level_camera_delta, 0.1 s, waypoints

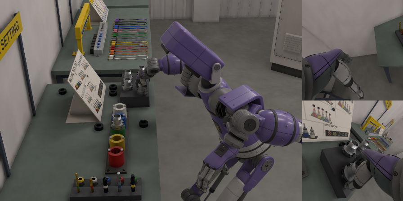R -68 1126 2058, 0 100 0, -52 0 85, 60, tips 15 9 125, 24 83 126, 6 84 126, -10 41 66. L 193 895 1017, 0 100 0, 83 0 55, 96, tips 15 12 123, 21 -106 124, 4 -106 125, -13 -107 122. Base. Camera 1217, -1 50 86, 100 1 0

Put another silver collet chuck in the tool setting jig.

R500500500500500499485t500516497i499493499m500491498r500500499 L500500500 B499500500
